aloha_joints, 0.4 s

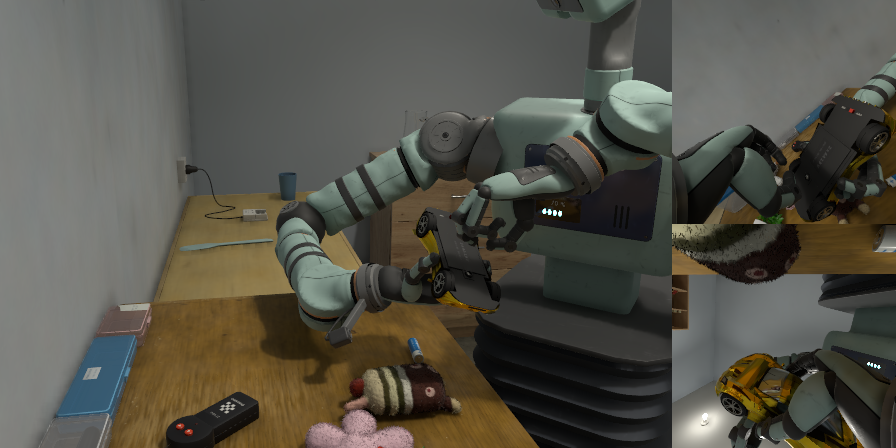R joints 39 56 -44 108 -22 65 -78, 409 -68 160, 28 68 67, -73 61 -32, 56, tips 11 4 104, 17 73 105, 3 73 105. L joints 100 55 -70 127 -137 62 -128, 427 -36 193, 12 -29 -95, -71 65 -29, 4, tips 15 -28 90, 15 -51 91, 5 -37 62. Torso joints 231. Camera 1019 190 397, -78 -56 -27, -58 81 0
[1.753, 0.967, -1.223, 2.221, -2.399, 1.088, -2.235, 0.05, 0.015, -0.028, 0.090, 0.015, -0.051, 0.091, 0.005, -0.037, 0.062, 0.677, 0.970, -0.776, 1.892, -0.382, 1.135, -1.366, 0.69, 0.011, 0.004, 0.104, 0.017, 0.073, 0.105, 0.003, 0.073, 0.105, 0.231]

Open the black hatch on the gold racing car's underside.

[1.558, 0.999, -1.142, 2.151, -2.170, 0.793, -2.313, 0.17, 0.014, -0.021, 0.090, 0.014, -0.058, 0.091, 0.005, -0.037, 0.062, 0.677, 0.971, -0.776, 1.894, -0.381, 1.134, -1.365, 0.51, 0.018, 0.056, 0.088, 0.017, 0.036, 0.095, 0.004, 0.049, 0.100, 0.231]
